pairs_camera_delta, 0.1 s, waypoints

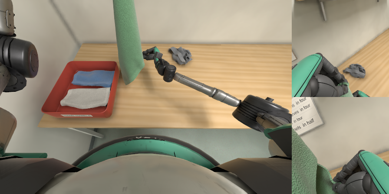R -17 -251 569, -82 -21 54, 37 -91 20, 0, tips 15 35 125, 21 48 125, 3 48 126, -13 47 122, -28 49 109. L -69 -357 246, 50 51 70, -43 85 -31, 0, tips 15 -37 125, 21 -50 125, 4 -50 127, -12 -47 122, -28 -49 109. Base. Head 0 57. Camera 1354, 0 -49 -87

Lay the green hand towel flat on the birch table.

R: position x=-1 y=-17 z=-3 rotation rx=+4.1 ry=+7.5 rz=-7.0 thumb thumb_x=+2 thumb_y=+19 thumb_z=-6 index index_x=-1 index_y=-7 index_z=-3 middle middle_x=+1 middle_y=-5 middle_z=-2 ring ring_x=+0 ring_y=+0 ring_z=+0 little little_x=+0 little_y=+0 little_z=+0 | L: position x=-3 y=+25 z=-2 rotation rx=+6.1 ry=-0.9 rz=+6.8 thumb thumb_x=+1 thumb_y=-19 thumb_z=-7 index index_x=-1 index_y=+9 index_z=-3 middle middle_x=+1 middle_y=+7 middle_z=-4 ring ring_x=+0 ring_y=-1 ring_z=+0 little little_x=+0 little_y=+0 little_z=+0 | base forward=+0 left=+0 turn_left=+0.0 | head pan=+0.9 tilt=-0.1
